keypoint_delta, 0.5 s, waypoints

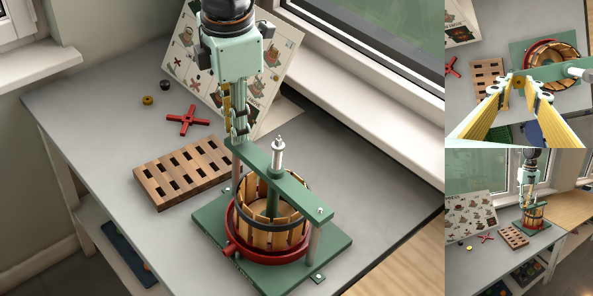R 21 681 739, 7 100 1, 31 -1 -95, 28. Base. Camera 906, -1 71 71, 100 1 0

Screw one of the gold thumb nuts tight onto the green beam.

R501500505530500479467500502 B500500500
